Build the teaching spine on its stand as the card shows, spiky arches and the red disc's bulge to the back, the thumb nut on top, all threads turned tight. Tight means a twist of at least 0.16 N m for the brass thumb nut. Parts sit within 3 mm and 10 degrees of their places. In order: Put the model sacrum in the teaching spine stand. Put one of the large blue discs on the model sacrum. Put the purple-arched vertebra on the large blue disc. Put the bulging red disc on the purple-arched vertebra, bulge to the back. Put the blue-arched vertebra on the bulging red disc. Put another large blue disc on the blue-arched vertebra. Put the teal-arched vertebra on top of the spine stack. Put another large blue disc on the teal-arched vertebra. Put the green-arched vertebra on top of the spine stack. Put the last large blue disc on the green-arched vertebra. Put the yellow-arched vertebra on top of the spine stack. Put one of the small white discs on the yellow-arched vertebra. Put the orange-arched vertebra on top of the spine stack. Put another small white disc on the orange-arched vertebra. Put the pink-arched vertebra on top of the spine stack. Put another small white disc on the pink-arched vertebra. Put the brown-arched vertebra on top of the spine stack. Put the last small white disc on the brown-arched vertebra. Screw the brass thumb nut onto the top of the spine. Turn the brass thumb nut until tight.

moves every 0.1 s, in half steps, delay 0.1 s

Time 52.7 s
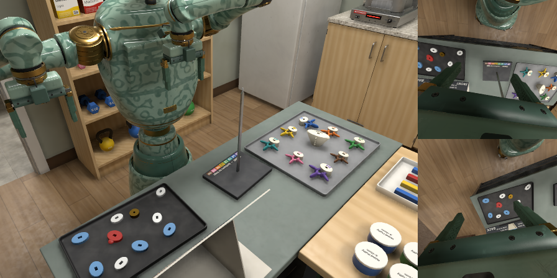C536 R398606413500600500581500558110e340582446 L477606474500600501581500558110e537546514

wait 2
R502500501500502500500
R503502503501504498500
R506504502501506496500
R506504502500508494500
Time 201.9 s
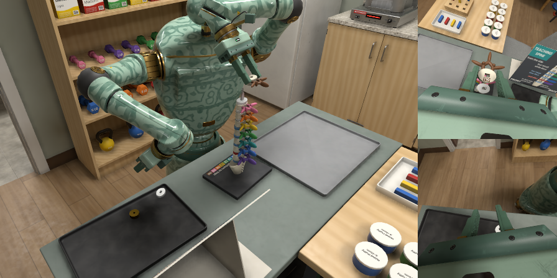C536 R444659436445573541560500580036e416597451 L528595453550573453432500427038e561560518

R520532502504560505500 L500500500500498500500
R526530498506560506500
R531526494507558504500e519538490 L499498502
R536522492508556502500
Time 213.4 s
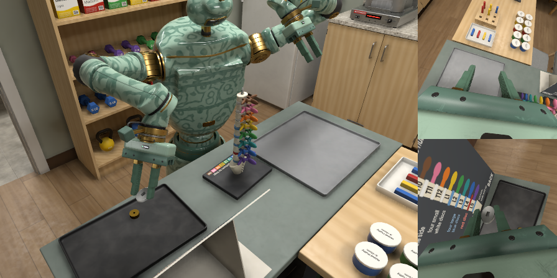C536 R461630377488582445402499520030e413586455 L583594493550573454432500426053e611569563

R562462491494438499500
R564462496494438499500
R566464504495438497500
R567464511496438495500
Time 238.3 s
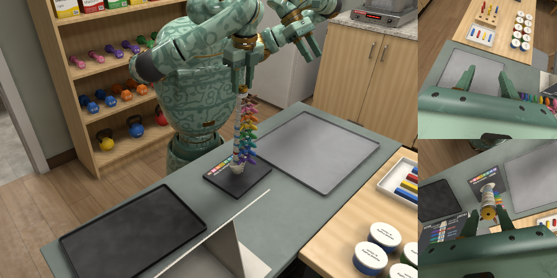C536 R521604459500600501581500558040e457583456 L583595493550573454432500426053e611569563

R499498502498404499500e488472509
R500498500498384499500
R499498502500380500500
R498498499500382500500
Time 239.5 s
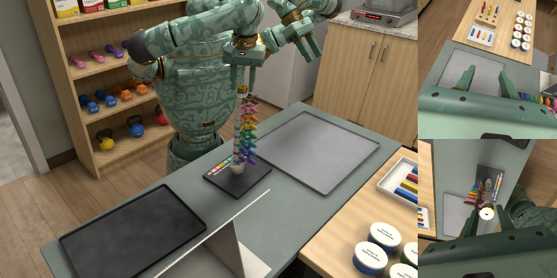C536 R521604458500600500400500509040e452571461 L583595493550573454432500426053e611569563

R500498500498380499500
R499498502500382500500
R499498502500382500500e496496503
R501498503498382499500
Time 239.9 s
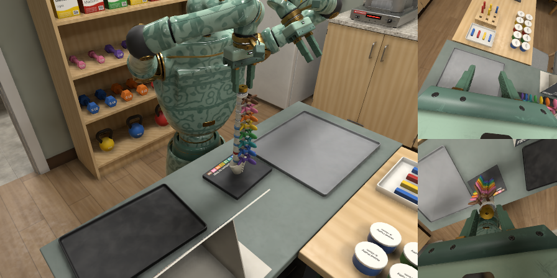C536 R521604458500600500429500429040e451568462 L583594493550573454432500426053e611569563

R499500502498382499500
R499498502498380499500
R499498502500380500500
R499498502497380501500
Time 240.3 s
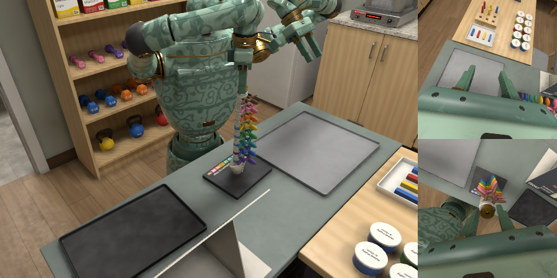C536 R521604459500600500508500400040e451567463 L583595493550573454432500426053e611569563

R499500502497380501500e501502498
R499500502500382500500
R500500500500392500478
R500498500500434500500
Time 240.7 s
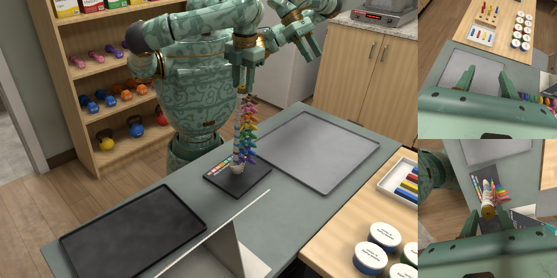C536 R521604459500600500581500442040e450567463 L583595493550573454432500426053e611569563

R499498502500476500500
R498498504500496500500
R498498504500510500500
R498498504500554500500
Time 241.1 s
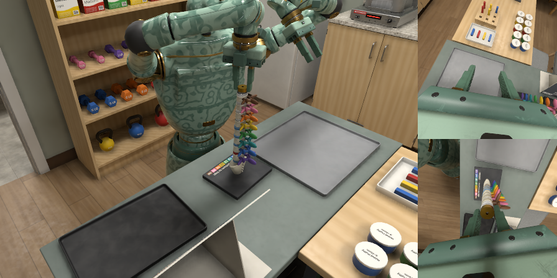C536 R522604459500600500591500458029e451566463 L583595493550573454432500426053e611569563

R498498504500596500500
R499498502502618501500
R499498502503622499500
R499498502501622498500
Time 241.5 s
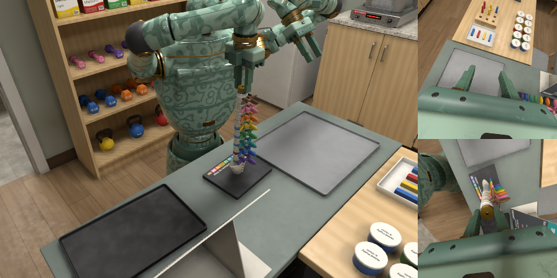C536 R521604459500600500545500411029e451567463 L583595493550573454432500426053e611569563

R499498502502620501500e504512493
R499498502502620501500
R499498502501620498500
R497498501501620498500
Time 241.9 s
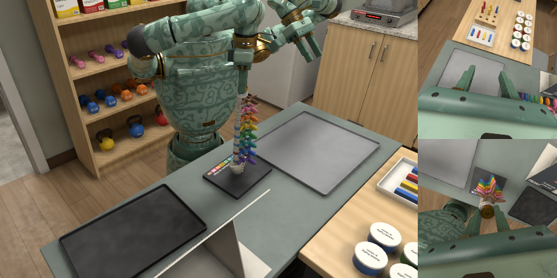C536 R522604459500600500460500408029e451570462 L583595493550573454432500426053e611569563

R497498501503620499500
R497500501503618499500
R497500501502620501500e505518491
R497500501502620501500
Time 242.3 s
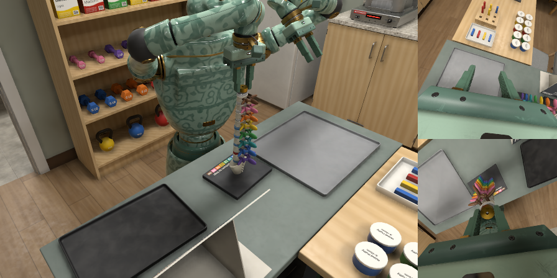C536 R522604459500600500404500472029e452572460 L583595493550573454432500426053e611569563

R497500501501620498500
R497500501500620500500
R496500500502620501500
R496500500502620501500
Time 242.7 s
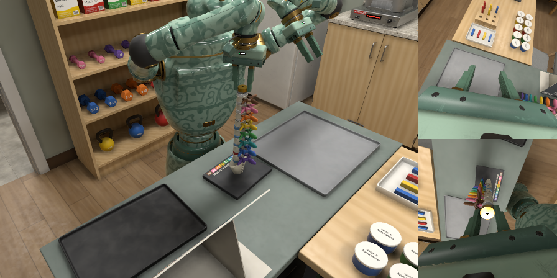C536 R522604459500600500417500556029e453575459 L583594493550573454432500426053e611569563

R495500502502618501500
R495500502500618500500
R496500503502620501500
R496500503503622499500
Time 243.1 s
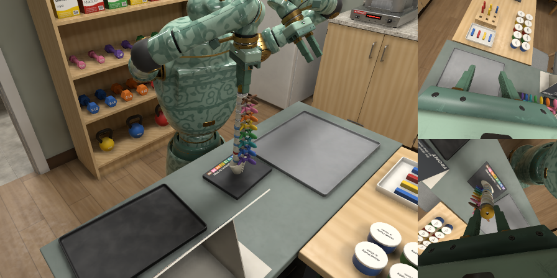C536 R522604459500600500489500599029e455578457 L583595493550573454432500426053e611569563

R496500503503618499500
R496500503502608501500
R495500504502600501500e509520491
R495502504502572501500
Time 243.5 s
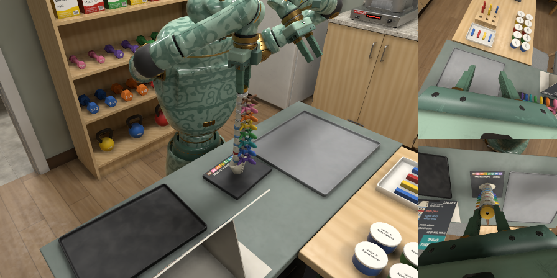C536 R522604459500600500565500576029e456581456 L583595493550573454432500426053e611569563

R495502504502534501500
hold
hold
R495500504502500501511
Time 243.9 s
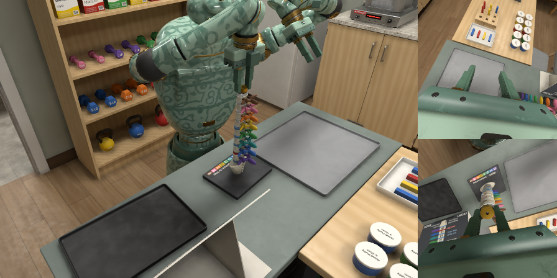C536 R522604459500600500582500558029e457583456 L583595493550573454432500426053e611569563

hold
R496500503500498500500
R500500500500468500500
R500500500500422500500e488480505 Le498500499
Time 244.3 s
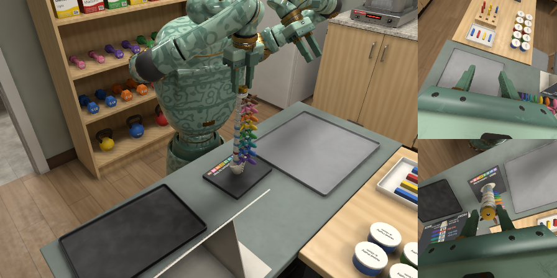C536 R521604459500600500580500560040e457583456 L583594493550573454432500426053e611569563

R497498501500390500500
R497496501500380500500
R500498500500380500500
R500500500500382500500
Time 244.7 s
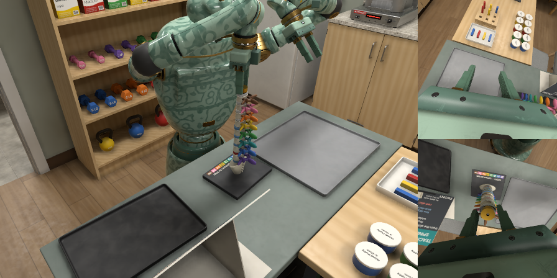C536 R521604459499600500515500599040e454577458 L583594493550573454432500426053e611569563

R500498500498382499500
R499498502498380499500
R499498502498382499500
R500498500500382500500
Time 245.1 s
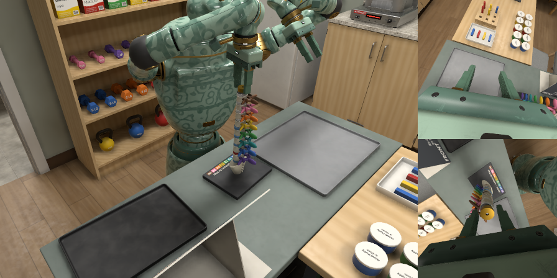C536 R521604459500600500434500575040e452574459 L583594493550573454432500426053e611569563

R500498500500380500500
R502498501498380499500
R499498502498382499500
R499498502498380499500
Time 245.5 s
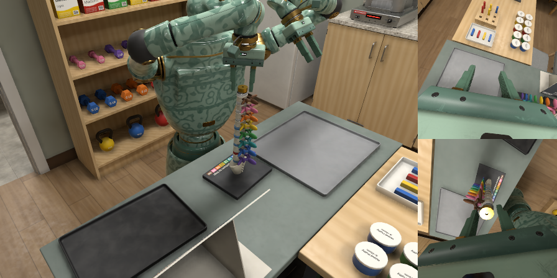C536 R521604458500600500400500498040e452571461 L583595493550573454432500426053e611569563

R500498500498380499500
R502498501500380500500
R501498503499380502500e503496504
R501498503498382499500
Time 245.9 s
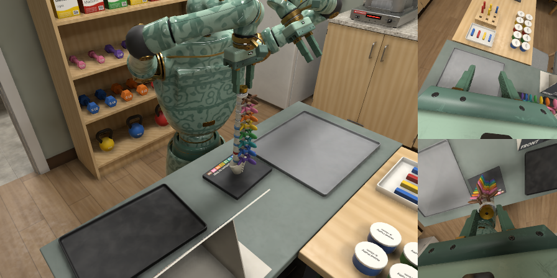C536 R521604458500600500437500422040e451569462 L583595493550573454432500426053e611569563

R499500502498380499500
R497498501498380499500
R499498502500380500500
R499498502500380500500
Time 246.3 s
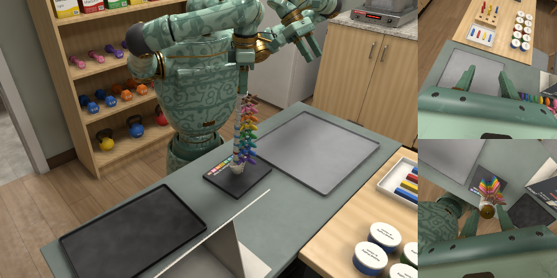C536 R521604459500600500520500402040e451567463 L583595493550573454432500426053e611569563

R499500502498382499500e498500499
R499500502498382499478
R499498502497410501500
R499498502499456502500
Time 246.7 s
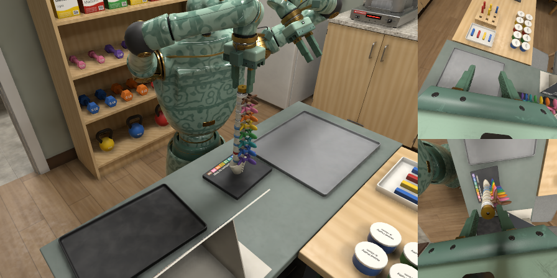C536 R522604459500600500587500450029e450566464 L583595493550573454432500426053e611569563

R498498504500490500500
hold
R498498504502532501500
R498498504502578501500
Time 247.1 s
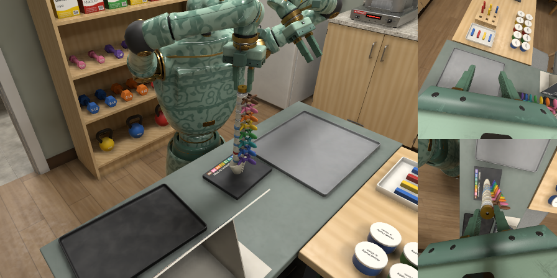C536 R522604459500600500590500457029e451566464 L583595493550573454432500426053e611569563

R499498502503610499500
R499498502501620498500
R499498502500622500500e499512493
R499498502502622501500
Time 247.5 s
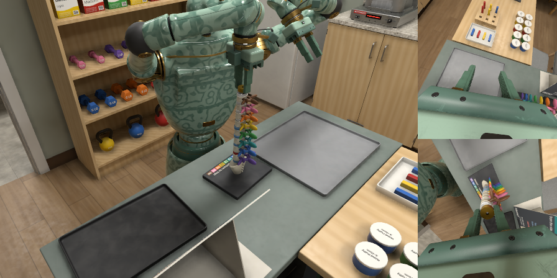C536 R522604459500600500535500406029e451568463 L583595493550573454432500426053e611569563

R499498502503620499500
R497498501503620499500
R497500501502620501500
R497500501502620501500
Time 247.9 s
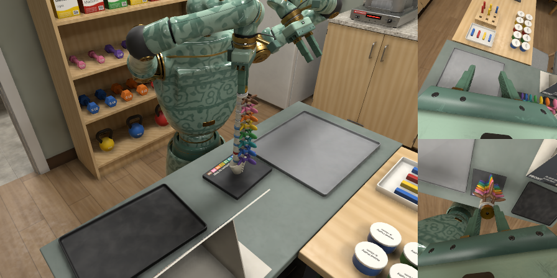C536 R522604459500600500450500413029e451570461 L583595493550573454432500426053e611569563

R497500501502620501500e505516491
R497500501502620501500
R497500501501620498500
R497500501500618500500
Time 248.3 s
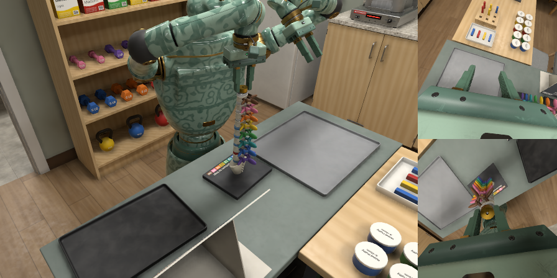C536 R522604459500600500401500483029e452573460 L583595493550573454432500426053e611569563

R497500501502618501500
R497500501502620501500
R495500502500620500500e504524489
R495500502500620500500
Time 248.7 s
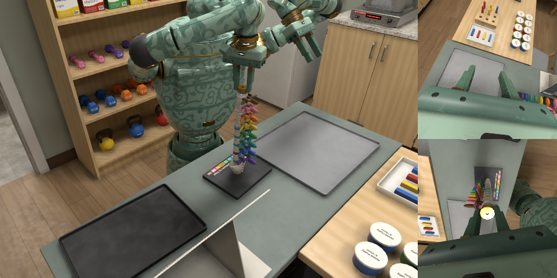C536 R522604459500600500423500564029e453576458 L583595493550573454432500426053e611569563

R496500503503620499500
R496500503503620499500e500510496
R496500503502620501500e500500500
R496500503502620501500
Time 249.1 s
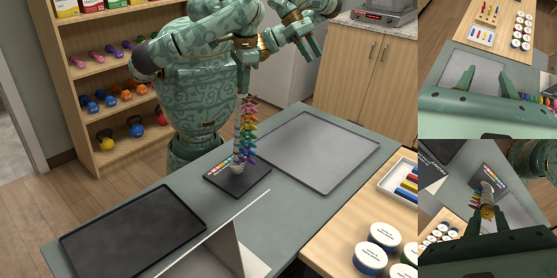C536 R521604459501600500500500600029e454578457 L583595493550573454432500426053e611569563

R496500503502610501500
R496500503502598501500
R496502503502588501500
R498502504503558499500
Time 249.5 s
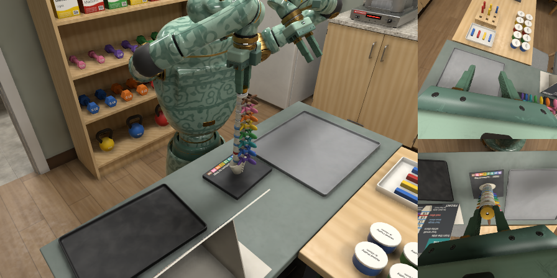C536 R521604459500600499570501572028e456581456 L583595493550573454432500426053e611569563

hold
hold
hold
R496502503500500500512
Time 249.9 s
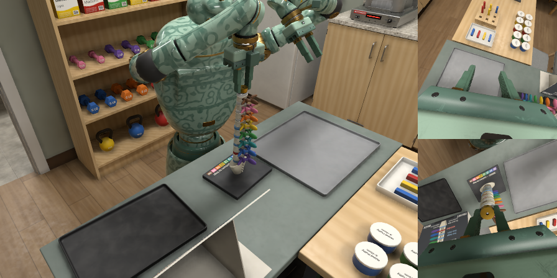C536 R522604459500600500582500558028e457583456 L583595493550573454432500426053e611569563

hold
hold
R499498502
R499498502502492501500
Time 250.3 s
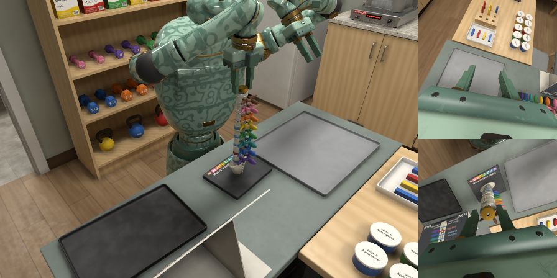C536 R521605459500600500582500558041e457584455 L583595493550573454432500426053e611569563

R499498502500454500500e492484502
R498498499500410500500 Le503506495
R499498502498386499500
R500500500500382500500
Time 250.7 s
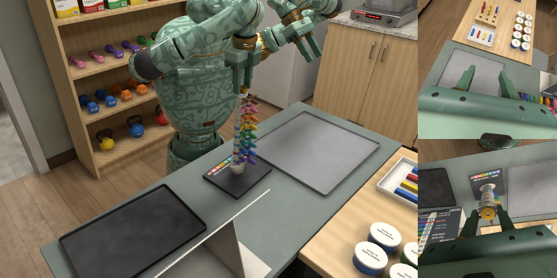C536 R521604459500600500550500587041e455581456 L583594493550573454432500426053e611570562

R500498500500382500500
R500496500498380499500
R500498500498382499500
R500498500498382499500
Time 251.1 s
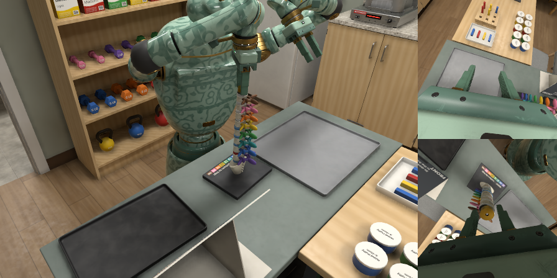C536 R521604459500600500465500594041e453576458 L583594493550573454432500426053e611569562

R500498500500382500500
R499498502500382500500
R499498502498382499500
R500498500498380499500
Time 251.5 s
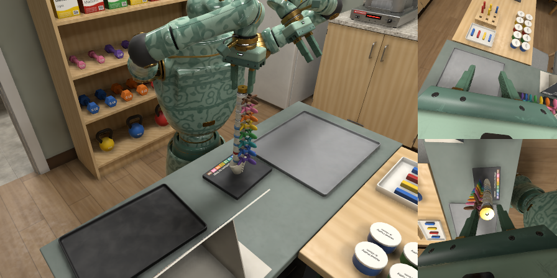C536 R521604459500600501406499534041e452572460 L583595493550573454432500426053e611569562

R500498500498380499500
R499498502498380499500
R499498502498380499500
R499498502498380499500
